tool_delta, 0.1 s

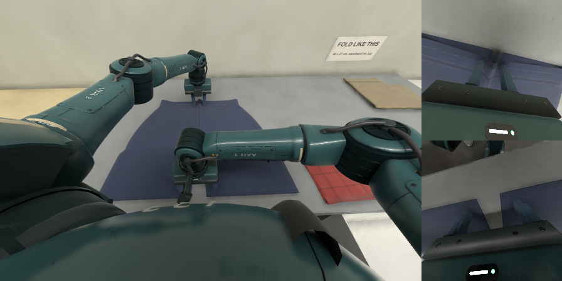R -40 475 213, 0 100 1, -100 0 -4, 91. L -55 474 631, 0 99 10, 100 0 5, 35. Base. Head 25 50. Camera 1329, 0 76 65, 100 0 0

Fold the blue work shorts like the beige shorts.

R499499508500501500491 L499499513500499500492 B500500500
